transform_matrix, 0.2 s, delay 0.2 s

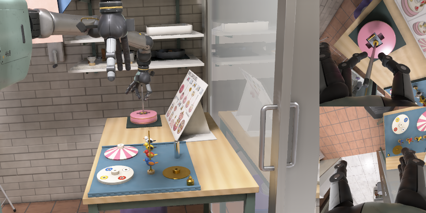R 475 -152 443, 0 0 -100, 0 100 0, 126, tips 0 -75 145, 23 74 147, 0 74 147, -23 74 147. L 451 741 143, -10 8 -99, 79 -60 -13, 25, tips 0 22 145, 23 -98 133, 0 -20 146, -23 -96 134. Base. Camera 634 -1063 591, -5 96 -27, 100 4 -4
right matrix: -1.000 0.000 -0.002 0.475 0.000 1.000 -0.002 -0.152 0.002 -0.002 -1.000 0.443; gripper: 0.126; thumb: 0.000 -0.075 0.145; index: 0.023 0.074 0.147; middle: 0.000 0.074 0.147; ring: -0.023 0.074 0.147
left matrix: 0.610 0.786 -0.099 0.451 0.792 -0.605 0.084 0.741 0.006 -0.129 -0.992 0.143; gripper: 0.025; thumb: 0.000 0.022 0.145; index: 0.023 -0.098 0.133; middle: 0.000 -0.020 0.146; ring: -0.023 -0.096 0.134
base: 0.000 0.000 0.000

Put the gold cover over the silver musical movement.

right matrix: -1.000 0.000 -0.001 0.474 0.000 1.000 -0.001 -0.152 0.001 -0.001 -1.000 0.443
left matrix: 0.590 0.801 -0.101 0.453 0.808 -0.584 0.081 0.729 0.006 -0.130 -0.992 0.172; gripper: 0.049; thumb: 0.000 0.035 0.145; index: 0.023 -0.104 0.128; middle: 0.000 -0.034 0.146; ring: -0.023 -0.102 0.130
